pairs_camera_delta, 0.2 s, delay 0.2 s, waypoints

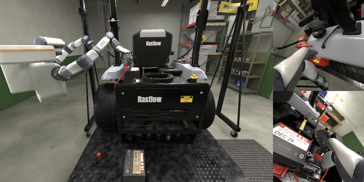R -74 -210 952, 9 95 31, 99 -5 -13, 19, tips 14 30 124, 22 63 126, 4 64 125, -13 59 122, -28 59 109. L -391 -318 1276, 1 94 33, -72 24 -65, 96, tips 15 12 123, 21 -106 124, 4 -106 125, -13 -107 122, -28 -104 102. Camera 1476, -1 -94 -33

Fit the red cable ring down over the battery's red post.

R: position x=-8 y=+5 z=+17 rotation rx=+0.0 ry=-0.1 rz=+0.1 grip=-15 thumb thumb_x=+2 thumb_y=+19 thumb_z=-6 index index_x=-1 index_y=-12 index_z=-4 middle middle_x=+0 middle_y=-4 middle_z=-1 ring ring_x=+0 ring_y=-1 ring_z=+0 | L: position x=+0 y=-1 z=+0
